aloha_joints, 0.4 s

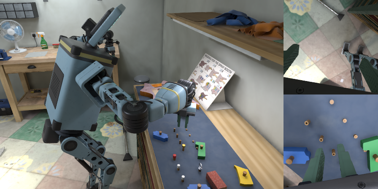R joints 142 95 -115 112 88 -93 -26, 361 -523 103, 0 -1 -100, 69 -73 1, 25. L joints 137 83 -98 121 -80 101 -142, 374 415 191, 1 0 -100, -2 -100 0, 110. Torso joints 434. Base. Camera -233 -1136 711, 45 77 -46, 86 -51 -2
[2.395, 1.455, -1.711, 2.114, -1.396, 1.766, -2.485, 1.00, 2.472, 1.661, -2.015, 1.961, 1.538, -1.628, -0.448, 0.22, 0.434, 0.000, 0.000, 0.000]

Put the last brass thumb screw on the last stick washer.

[2.395, 1.454, -1.711, 2.113, -1.396, 1.767, -2.485, 1.00, 2.514, 1.833, -1.993, 1.903, 1.465, -1.705, -1.053, 0.22, 0.433, 0.000, 0.000, 0.000]
